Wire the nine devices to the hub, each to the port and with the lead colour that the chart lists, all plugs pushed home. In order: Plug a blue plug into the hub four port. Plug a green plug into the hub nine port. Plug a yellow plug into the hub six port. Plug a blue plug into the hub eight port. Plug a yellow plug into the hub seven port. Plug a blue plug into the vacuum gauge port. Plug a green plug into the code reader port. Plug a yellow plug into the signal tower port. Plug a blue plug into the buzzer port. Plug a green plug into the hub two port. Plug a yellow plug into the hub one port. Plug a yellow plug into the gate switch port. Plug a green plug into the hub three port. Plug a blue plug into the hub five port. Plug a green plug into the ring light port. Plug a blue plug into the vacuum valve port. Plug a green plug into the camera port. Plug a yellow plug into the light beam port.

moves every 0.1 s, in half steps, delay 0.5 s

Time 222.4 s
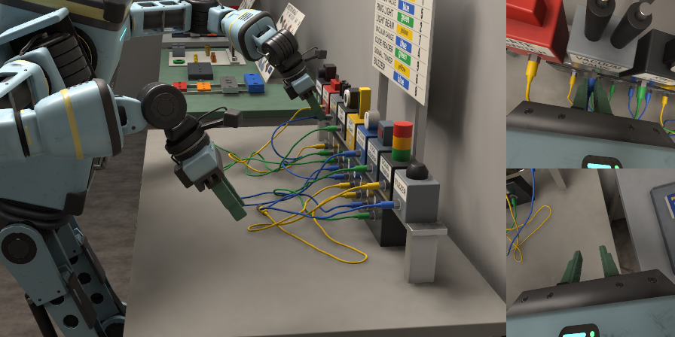C519 R494617525555583505510499401033e389580504 L544630711551586505511499401012e463569762

L526498502
L523498501
L520496501
hold
L508498502
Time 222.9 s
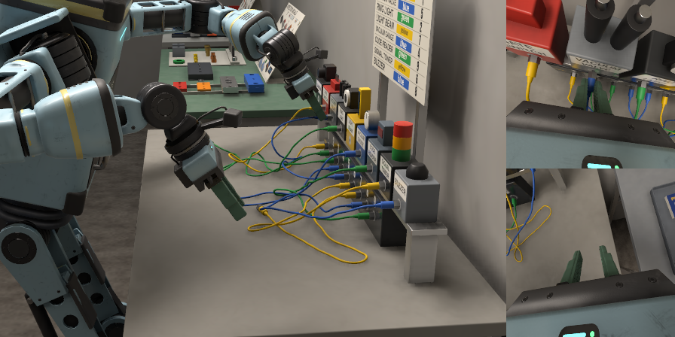C519 R494616525555583505510499401033e389580504 L545630711551586505511499401012e463568762

L499498498
L496498498
hold
hold
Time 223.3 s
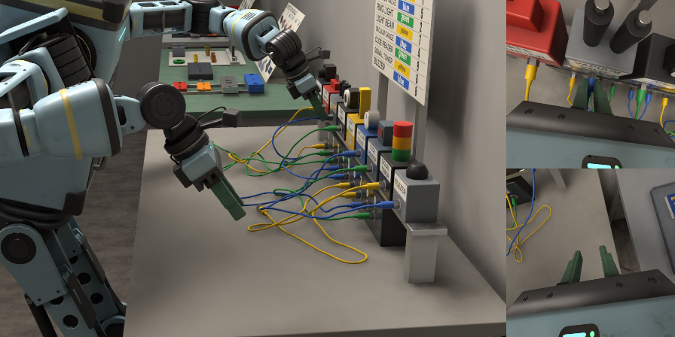C519 R494616525556583505510499401033e389580504 L546630711550587505511500401012e464569761

L499498498
hold
hold
hold
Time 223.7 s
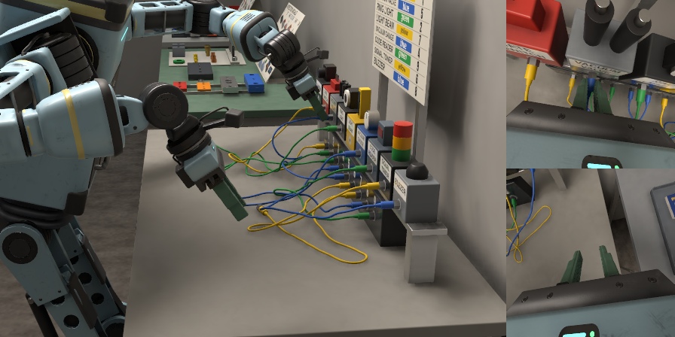C519 R495617526555583505510499400033e389580504 L546630711552585505511499401012e464569762

L497498499500500500514
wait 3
L500500500500500500507
L487482499
L470460499
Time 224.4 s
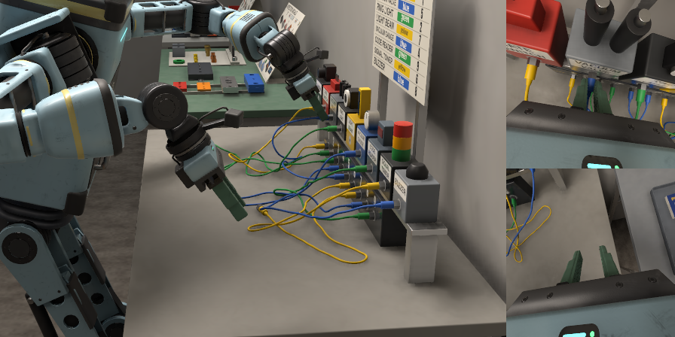C519 R494617525555583505510499401033e389580504 L546630711552585505511499401014e463569762

L452448496
L435452493501502502500
L433470494501514502500
L438492498500530500500
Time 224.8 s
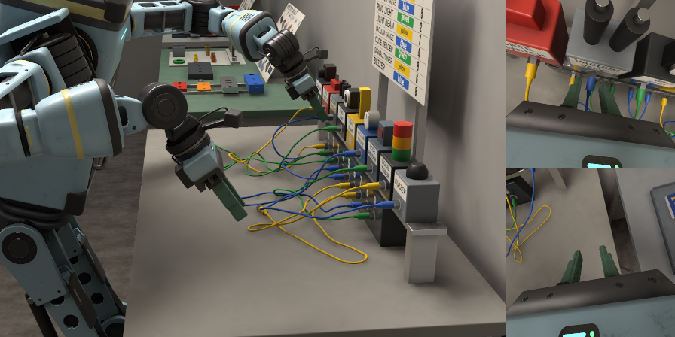C519 R494617525555583505510499401033e389580504 L545630711552585505511499401033e463569762

L445506504500552500500e443500551
L447510507502572499500e432500553
L455510509501578497500e435496547
L463510506499574498500e448498533
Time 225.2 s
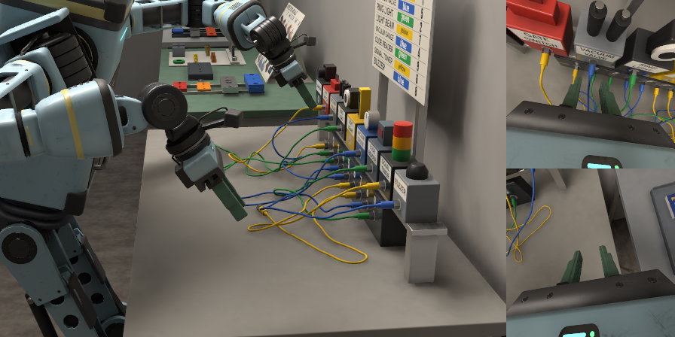C519 R494617525555583505510499401033e389580504 L535620710552585505510499401033e459564767

L467510505500570500500
L468508507500568500500
L467512508500568500500
L467510508499570498500
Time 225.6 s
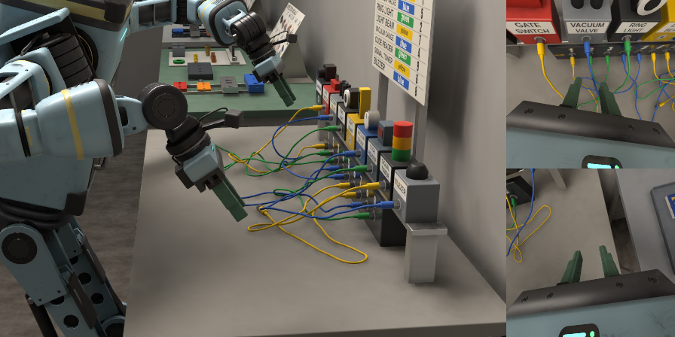C519 R494617525555583505510500401033e389580504 L523620710551585486473500404033e447564778

L465510509499572498500e498504501
L462510509500576500500
L461510510500582500500
L458512509500586500500
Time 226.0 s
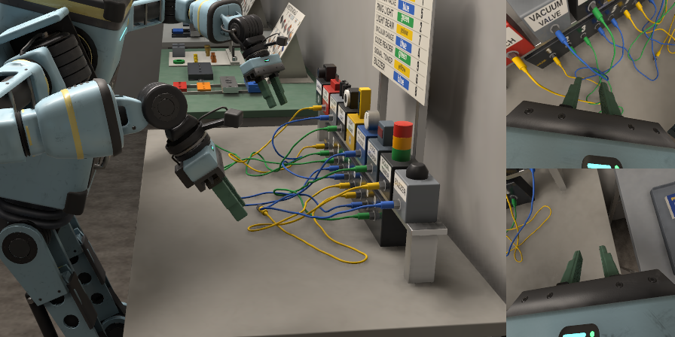C519 R494617525555583505510499401033e389580504 L515622712536585462428500431033e437565783

L456512510499586498500
L457512512499586498500e536504478
L457514512500588500500e541502475
L457512512500588500500e541502472
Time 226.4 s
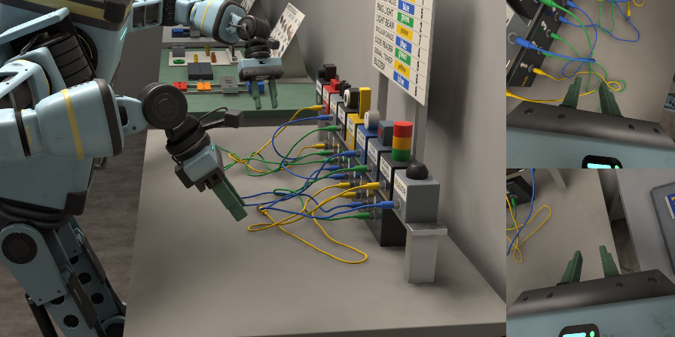C519 R494617525555583505510499401033e389580504 L507624714512585448403500478033e437567784

L457514512500586500500
L458512514502586499500
L457514515503586501500
L458512514501586502500e528498476
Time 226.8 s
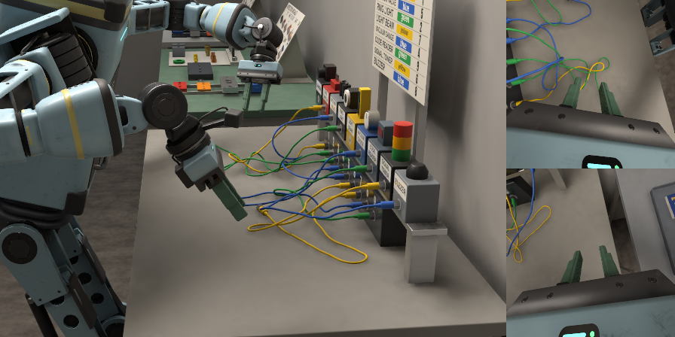C519 R494617525555583505510499401033e389580504 L498627716478584450409500541033e443569780

L460512512500586500500e523494480
L461512514500586500500e518496483
L460512515501586502500e516486484
L460512512501584502500e514478485
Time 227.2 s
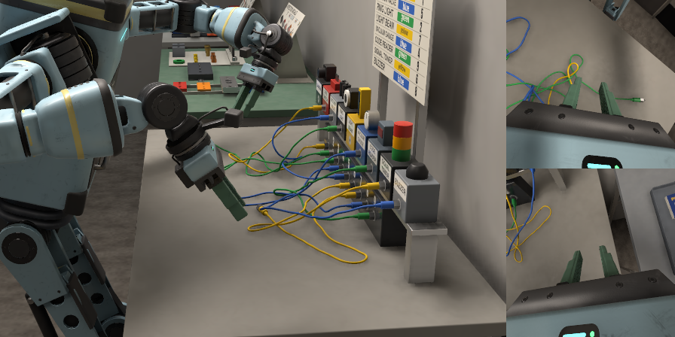C519 R494617525555583505510499400033e389580504 L488629719452584474453500588033e451570775

L466510511502576499500e510476490
L471508507500564500500e510472490
L478506507500548500500e506480494
L486504505500530500500
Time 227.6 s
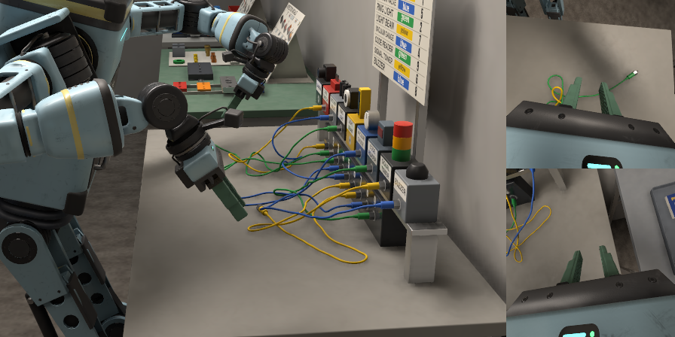C519 R494617525555583505510499401033e389580504 L479632722446584509517500599033e456570770

hold
L498502501
L500500500500500500500
hold
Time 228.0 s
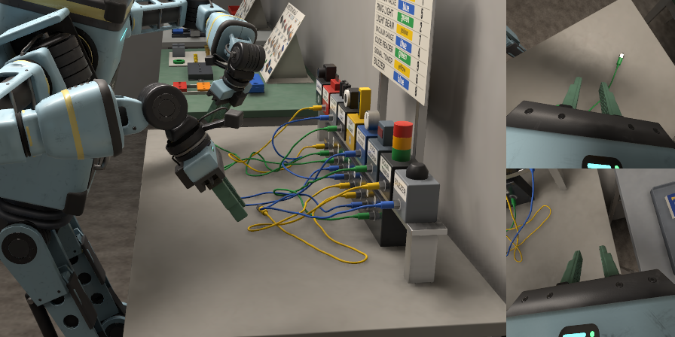C519 R494617525555583505510499401033e389580504 L472634724459583538568500573033e458565768

B500501500
B500505500
B500512500
B500519500
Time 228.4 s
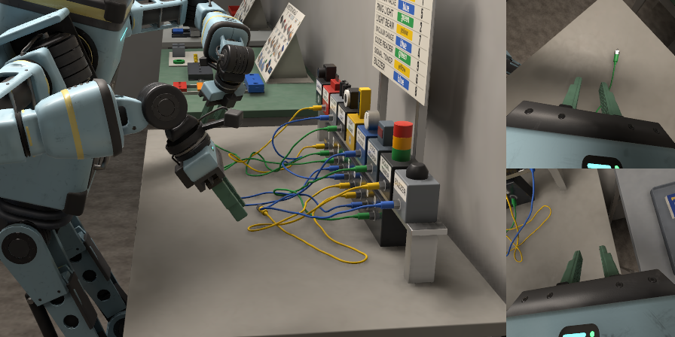C519 R494617525555583505510499400033e389580504 L470635725464583543578500563033e458564768

B500526500
L501500504 B500530500
B500532500
B500533500
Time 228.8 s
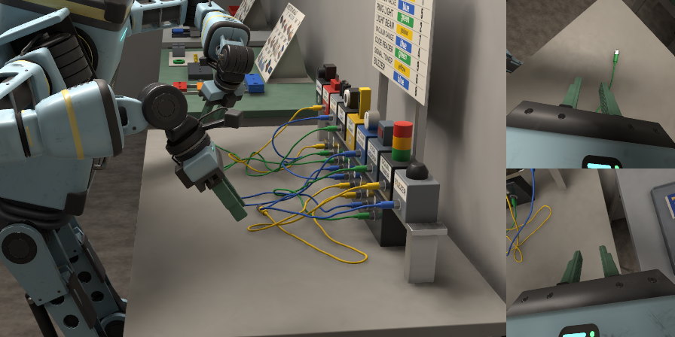C519 R494617526555583505510500401033e389580505 L470635726465583543578500563033e458564768

B500532500
B500530500
B500526500
B500521500
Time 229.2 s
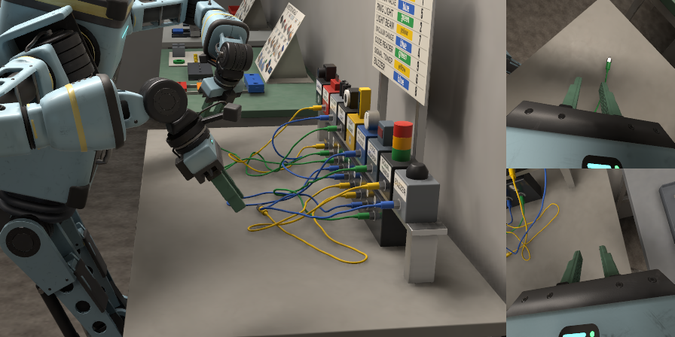C519 R493617537555583505510500401033e388580515 L469635736465583543578500563033e457564779

B500514500
B500507500
hold
hold
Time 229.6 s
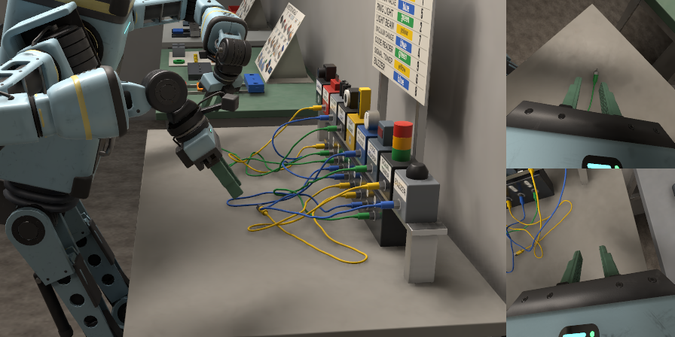C519 R492617551555583505510499401033e387580529 L468635751465583543578500563033e456564793

hold
hold
hold
hold
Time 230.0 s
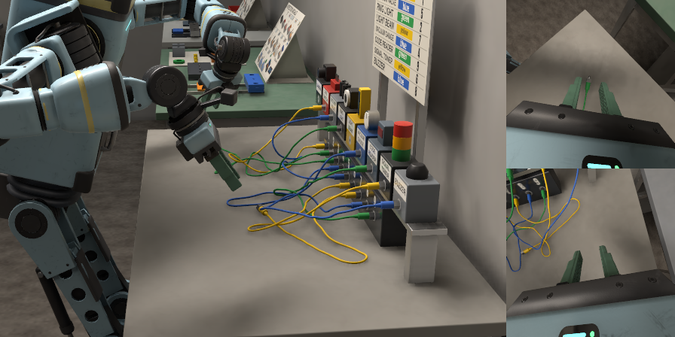C519 R492616558555583505510499400033e386580536 L467635758465583543578501563033e456564800

hold
L512520489
L524544479
L523570480500498500500
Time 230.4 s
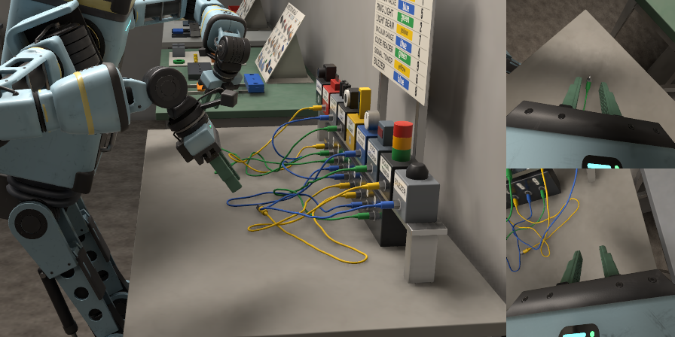C519 R492617557555583505510499401033e386580536 L467635757465583543578500563033e456564799

L515586490
L504576499
L496554505
L495528503
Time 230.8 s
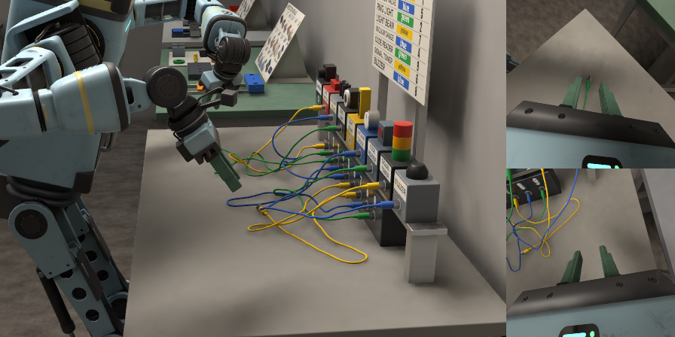C519 R492617557555583505510499401033e386580536 L468636756465583543578500563033e457565798

L498508501
hold
hold
L490508514
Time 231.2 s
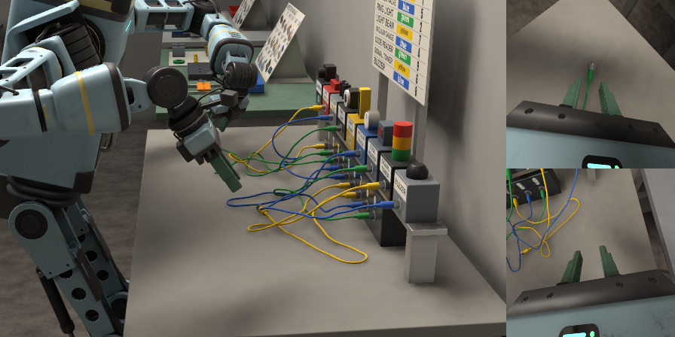C519 R492617557555583505510499401033e386580536 L471652754464583543577500564033e461574793

L481518525
L482526524
L490528514e497508502
L496520505
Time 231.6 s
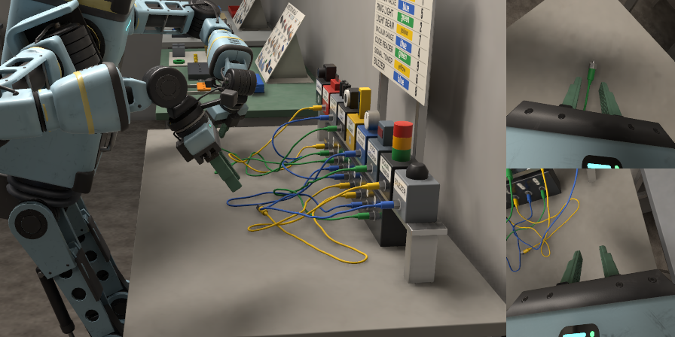C519 R492617557555583505510499401033e386580536 L471656754465583543577500564033e461576793

hold
hold
L500500500500498500466
hold
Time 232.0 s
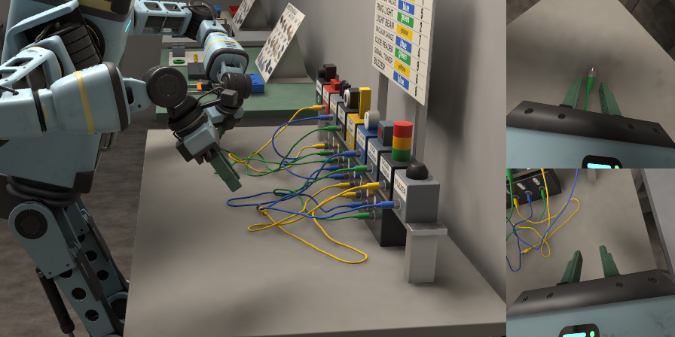C519 R492617557555583505510499401033e386580536 L468660759464583543577500563033e458577796

hold
hold
hold
hold
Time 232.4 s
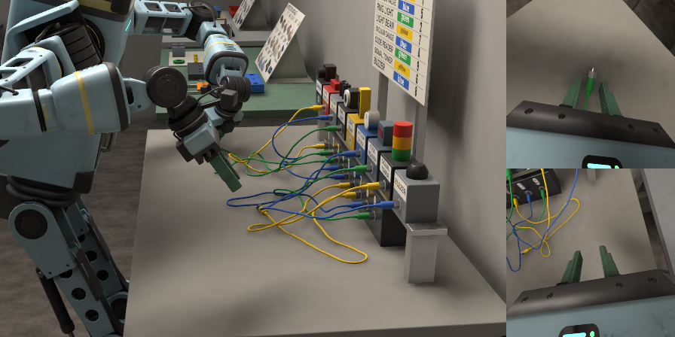C519 R492617557555583505510499401033e386580536 L467662759465583543577500564033e458578796

L500474500
L501442502
L506406501500492500500
L507388500501478502500
L513398498501452502500
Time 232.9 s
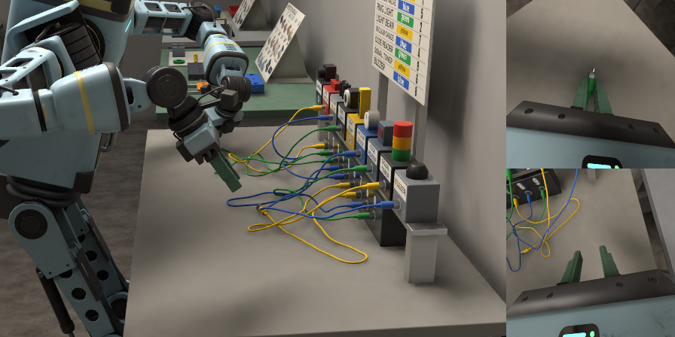C519 R492617557555583505510499401033e386580536 L467662759464583543577500564013e458578796

L521424498500430500500e481466518
L528456498498418501500e481482518
L529480497498414501500e479498519
L529492497500412500500e476506521
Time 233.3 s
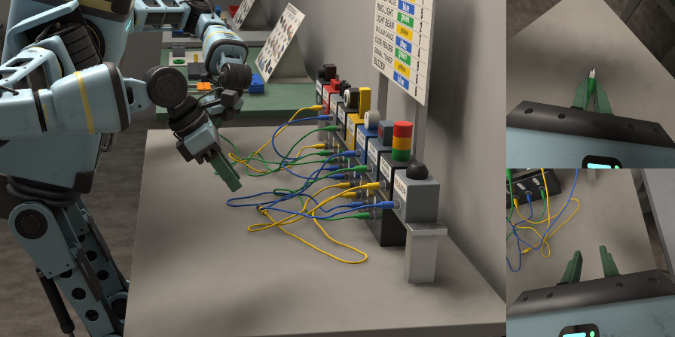C519 R492617557555583505510499401033e386580536 L468650759463583542575500566013e457572799

L529494497500412500500e471504525
L530496494499414498500e467504527
L531496496499414498500e461504529
L532492498500414500500e455502530
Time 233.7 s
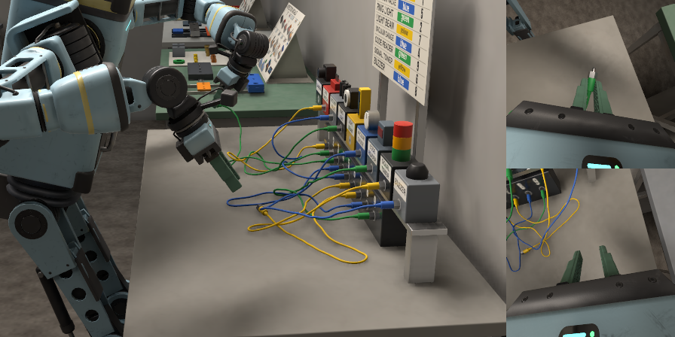C519 R492617557555583505510499401033e386580536 L472633758449583520537500593013e452564803

L532494498500412500500e449502532
L531496496500412500500e449502532
L531492496500414500500e444500531
L530494499500414500500e444500528
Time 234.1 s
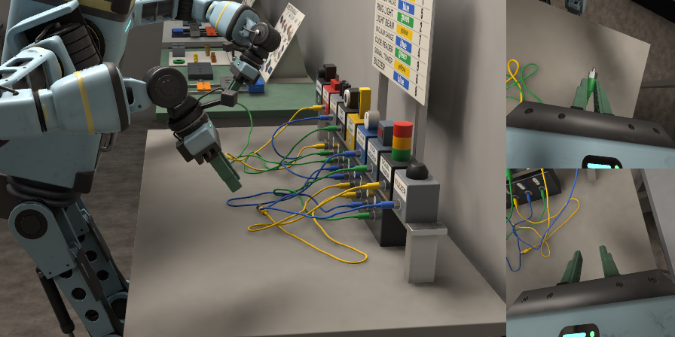C519 R492617557555583505510499401033e386580536 L479631757447583484471500596013e446565808

L533492499502412499500e440496526
L530496499500412500500e449500520
L532492498500414500500
L529498500500420500500
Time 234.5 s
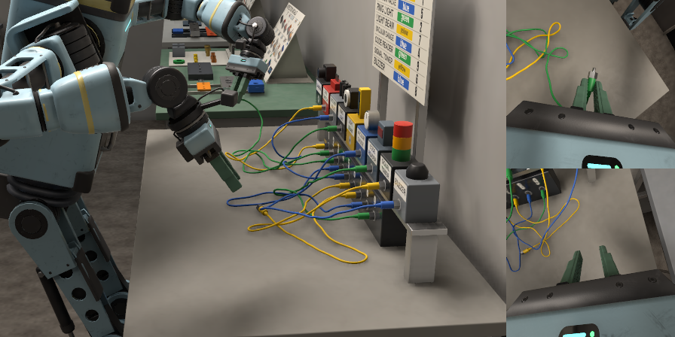C519 R492617557555583505510499401033e386580536 L486630757468584456418500557013e436566815

L526494499500426500500
L524494500500432500500
L524496500501434502500
L523498499501436502500
